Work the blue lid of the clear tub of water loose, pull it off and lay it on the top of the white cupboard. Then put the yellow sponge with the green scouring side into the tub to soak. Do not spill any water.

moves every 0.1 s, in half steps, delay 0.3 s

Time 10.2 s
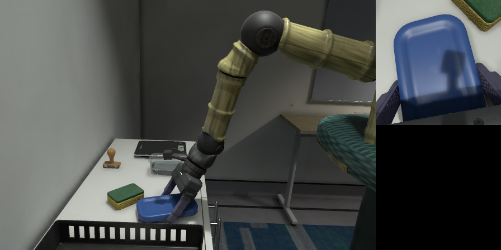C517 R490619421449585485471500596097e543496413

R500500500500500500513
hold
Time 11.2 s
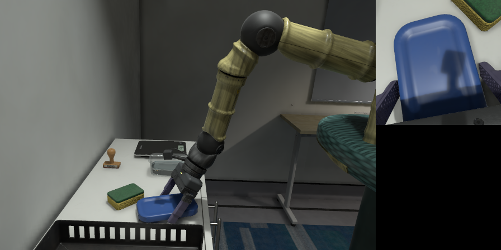C517 R490618421450585485471500596110e543495413

R491430504501526480500
R480456506504530476500
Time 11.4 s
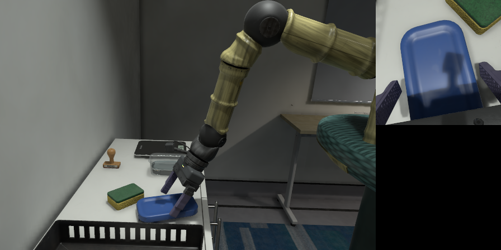C517 R492611421449585485472500596110e545488413

R478478510505528478500
R479492509504526481500e507520596
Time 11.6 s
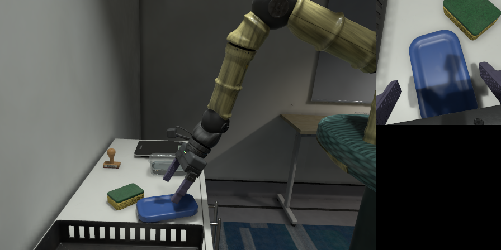C517 R492601422450586487476501597110e549478415

R479498509504524483500e500532574
R475498506504532483500
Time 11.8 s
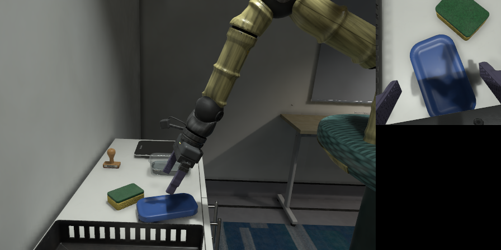C517 R490596422457590494488501599110e552474421

R468500506506544484500
R458500505511550491500
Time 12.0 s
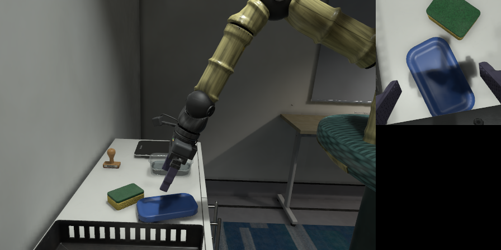C517 R488595423464593499497500600110e552476432

R452498507512552500500
R450496508513552513500
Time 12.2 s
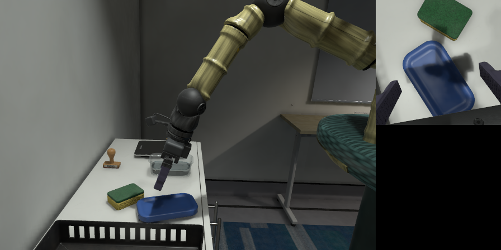C517 R484595424471596506513498599110e550481434

R452496510517550522500
R453500509516544532500
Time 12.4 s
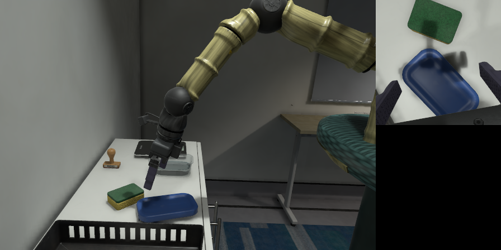C517 R479595425476596516532493595110e547485429

R452508510513538539500
R458528513510528534500
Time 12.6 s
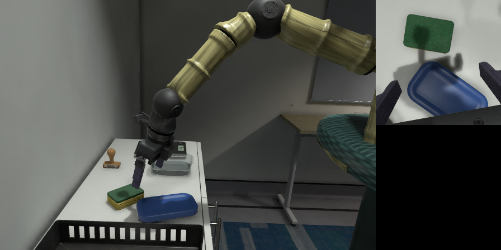C517 R475595426475594523546491588110e546486425

R470550512507516522500e486562445
R482548509502506511500
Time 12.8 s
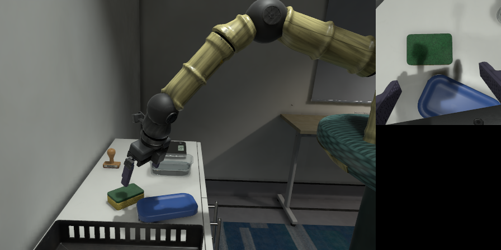C517 R470595427470589533562492578110e545489416

R493522504500500504500
R499502503
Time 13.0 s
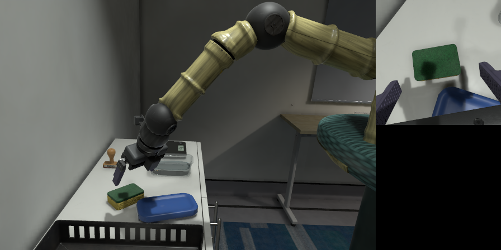C517 R465597428463584540571498570110e543493408

hold
hold
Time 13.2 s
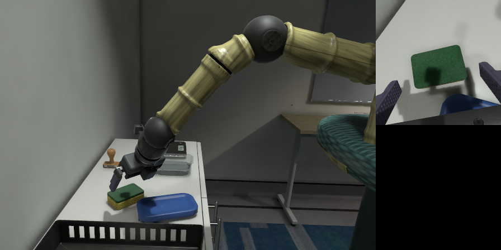C517 R463603429461582542573500568110e542500405

R494520506
R485548514
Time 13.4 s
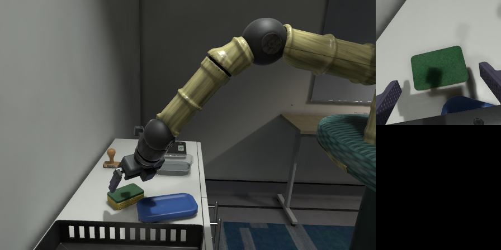C517 R463603430460581542573500569110e542500404

R478560521
R476554525
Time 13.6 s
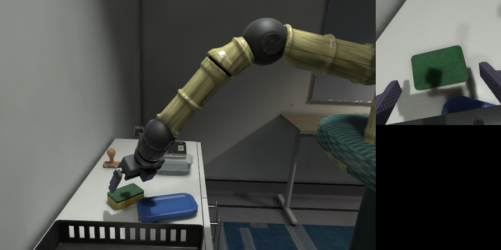C517 R463604430460581542573500569110e542500404

R483534518
R493514507
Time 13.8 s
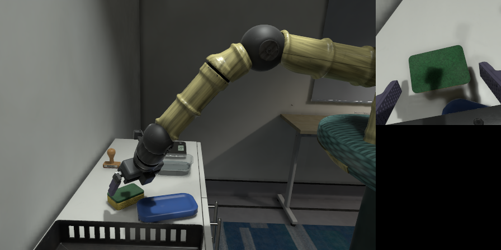C517 R461608431460581542573500569110e541505406

R498502501
hold
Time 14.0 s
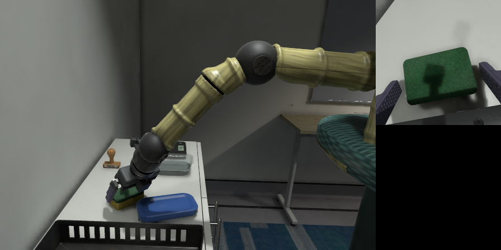C517 R458616434460581542573500569110e540515410

R500498500501500502474
hold
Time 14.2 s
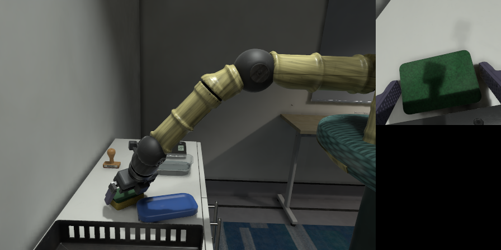C517 R458617434460581542573500569110e540516410

hold
hold
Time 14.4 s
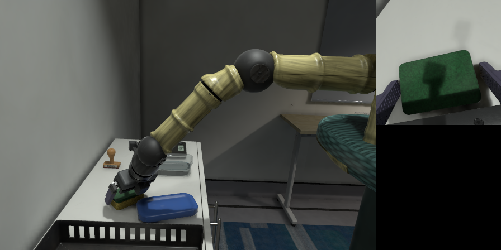C517 R458617435460581542573500569110e540516410

hold
hold
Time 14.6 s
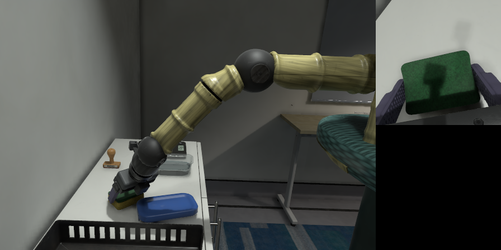C517 R458616435459581543573500569086e540516409

R504468502
R506434506
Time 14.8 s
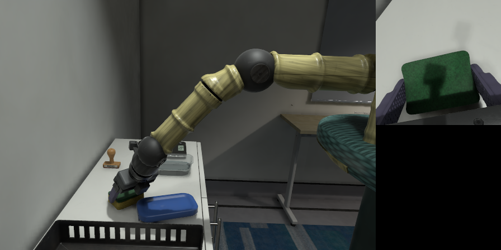C517 R458616435459581543573500569085e540516409

R510406515500502500500
R517402527499508498500
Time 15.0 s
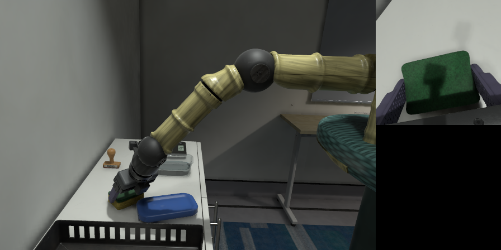C517 R458616435459581543573500569085e540513409

R532416553499520498500e516422518
R550442577500534500500
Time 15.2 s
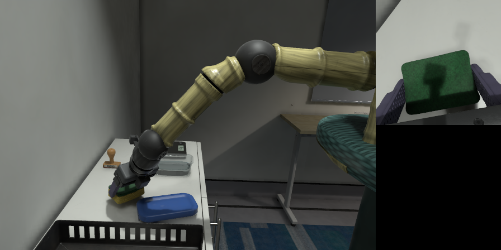C517 R459607435459581543573500569085e541504410

R562470593500542500500
R566490600499546498500
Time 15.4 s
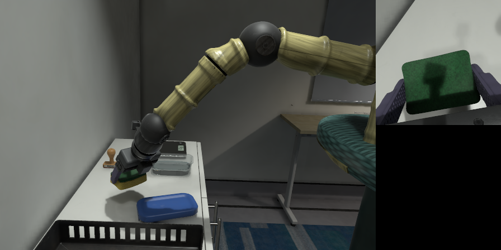C517 R461597439461581544575501566085e543495412

R569500603501548497500
R568502602502548499500
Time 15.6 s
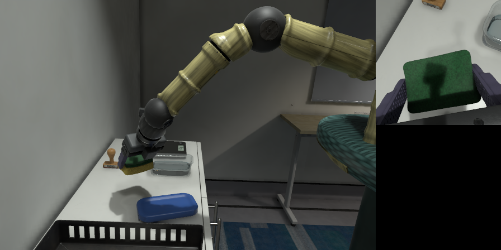C517 R465592446466581548582501558085e544492413

R566502595500546500500
R563508590500544500500
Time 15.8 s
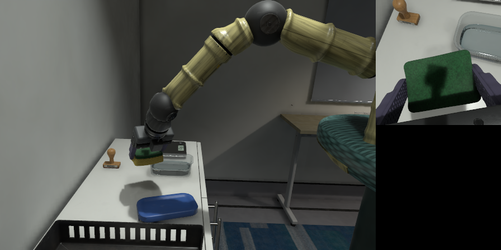C517 R474591460477581554592500539085e545490420

R546522568500534500500
R530534543500522500500
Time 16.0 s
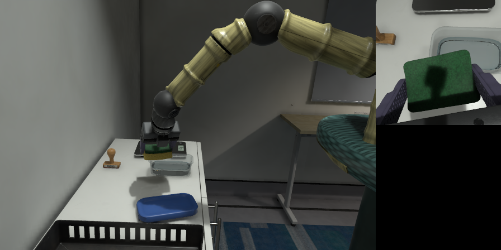C517 R480591468485581557597500526085e545490422

R514526517
R503508505
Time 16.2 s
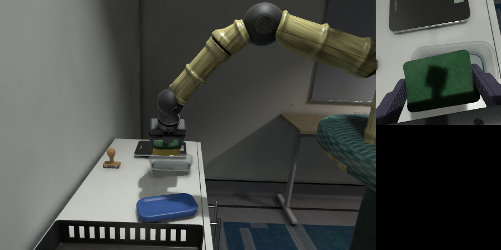C517 R487592478494581558600500510085e545490427

hold
hold
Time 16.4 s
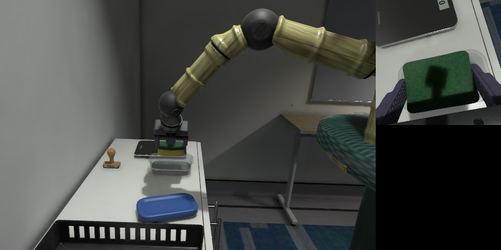C517 R491597483500581558600500500085e545494431

R498518501e493518493
R497534502
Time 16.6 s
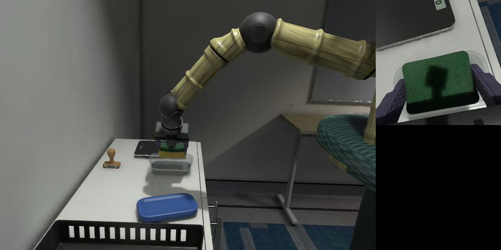C517 R491597483500581558600501500085e545495431

R497540499
R498536501
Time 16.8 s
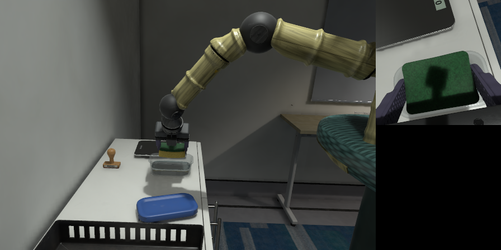C517 R491597483500581559600501500085e544496430

R500536500
R500530500
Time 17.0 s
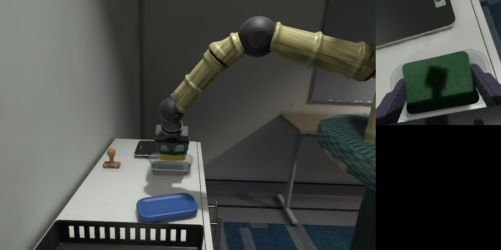C517 R491602483500581559600500500085e543500430

R500518500
hold
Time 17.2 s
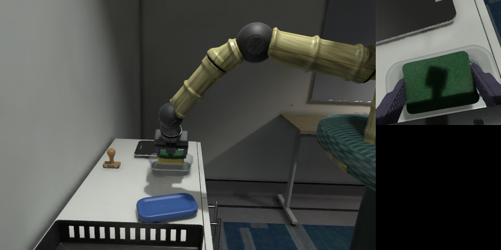C517 R491606484500581559600500500085e543503430

hold
R502500499500502500515
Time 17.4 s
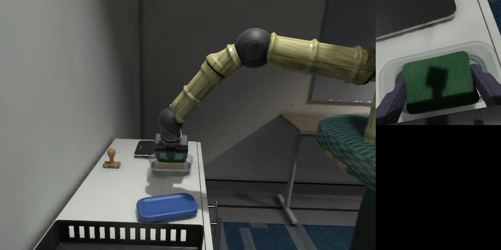C517 R490608484500581559600500500085e543505430

hold
hold
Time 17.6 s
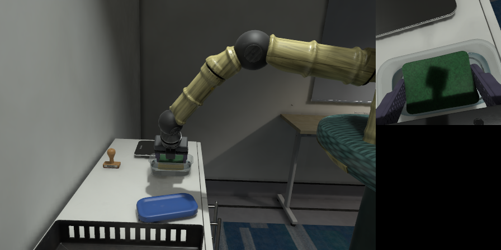C517 R490609484500581559600500500085e542505430

hold
R500494500
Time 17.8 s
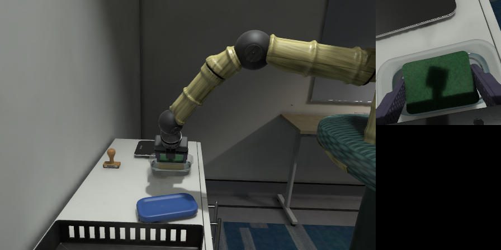C517 R490609484500581559600500500093e542505430

R499474498
R500450493
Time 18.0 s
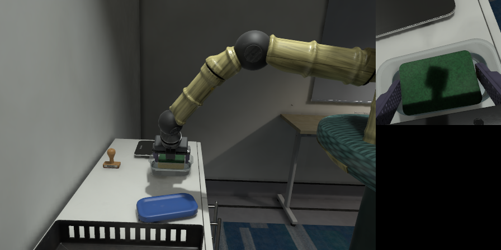C517 R491609484500581559600500499100e542505430

R501428487
R501418483
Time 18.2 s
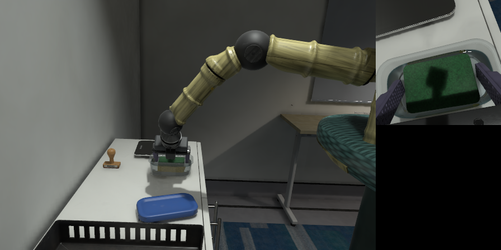C517 R491609484500581559600500499100e542505430

R501408476
R501408471e519430478
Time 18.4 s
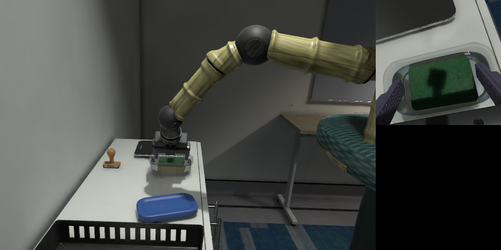C517 R490604483500581559600501499100e543501430

R501418471
R501432476
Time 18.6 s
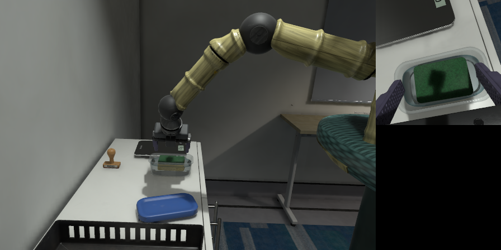C517 R490595481500581559600501499100e545493429

R501462487
hold
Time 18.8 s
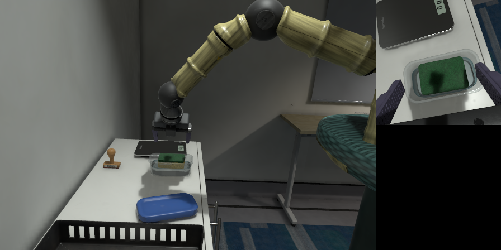C517 R490582477500581559600501499100e548482426

R500500500
hold
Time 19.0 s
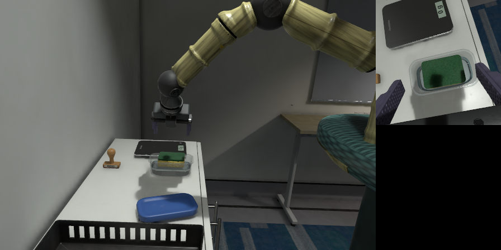C517 R490576475500581559600501499100e550478425

R500498500500498500500
hold
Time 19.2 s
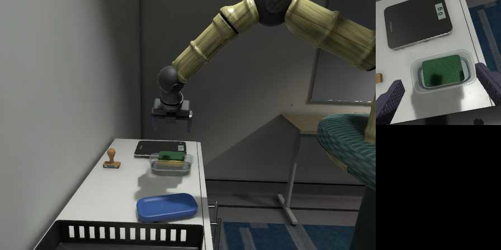C517 R491576475500581559600501499100e550478425

hold
hold
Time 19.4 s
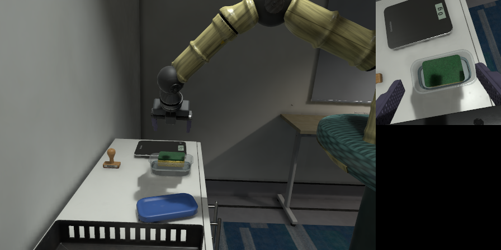C517 R490576475500581559600500499100e550478425

hold
hold
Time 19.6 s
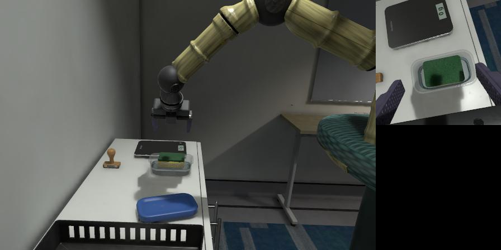C517 R490575475500581559600500500100e550478425

hold
hold
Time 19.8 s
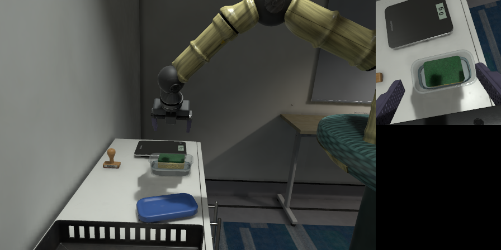C517 R490576475500581559600500500100e550478425

hold
hold
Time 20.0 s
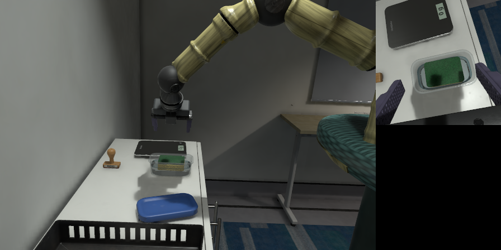C517 R490576475500581559600500500100e550478425

hold
hold
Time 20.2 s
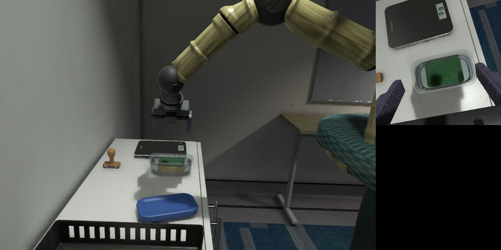C517 R490576475500581559600500500100e550478425

hold
hold
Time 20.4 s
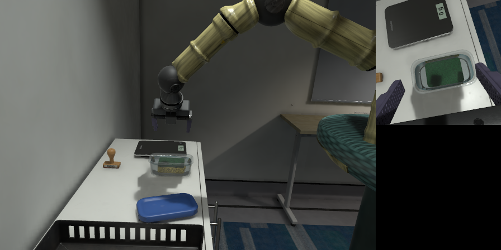C517 R490576475500581559600500500100e550478425

hold
hold
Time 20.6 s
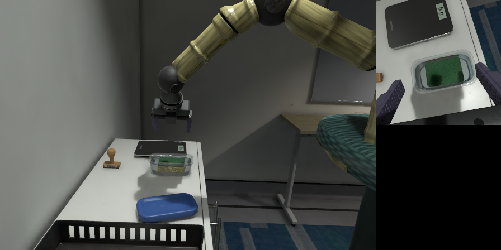C517 R490576475500581559600500500100e550478425

hold
hold
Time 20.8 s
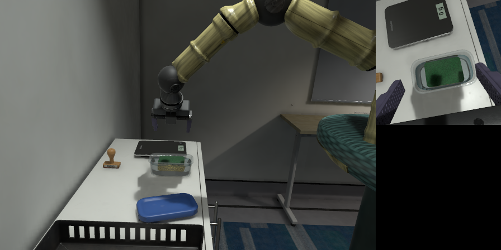C517 R490576475500581559600500500100e550478425

hold
hold
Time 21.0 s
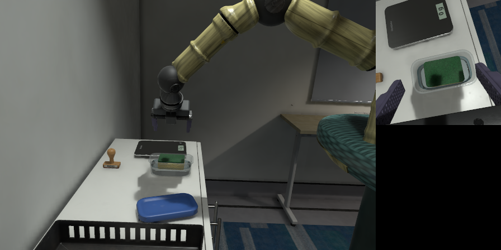C517 R490576475500581559600500500100e550478425

done
